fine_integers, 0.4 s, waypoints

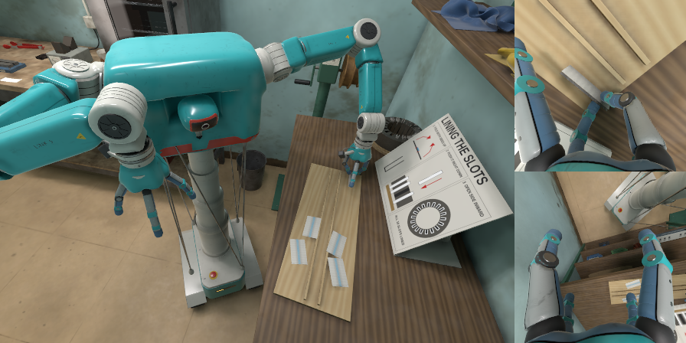R 401 -124 1185, 0 0 -100, 0 100 0, 126, tips 0 -73 123, 72 0 123, 0 72 123, -72 0 123. L 237 545 927, 9 -5 -99, -62 -78 -2, 5, tips 0 10 123, 101 0 103, 0 -9 124, -102 0 103. Base. Camera 767 -35 1605, -66 24 -71, 31 95 3
40109,-12393,118463,4,-31389,38,12610,0,-7259,12320,7242,0,12326,0,7243,12326,-7241,0,12326,23678,54469,92708,29481,-10323,1552,494,0,958,12322,10146,0,10325,0,-875,12350,-10170,0,10298,0,0,0

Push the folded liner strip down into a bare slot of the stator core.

40126,-12396,118458,5,-31379,38,12610,0,-7253,12323,7235,0,12329,0,7235,12329,-7235,0,12329,23681,54469,92707,29481,-10323,1555,376,0,1208,12322,10148,0,10331,0,-409,12257,-10129,0,10357,-1,5,1
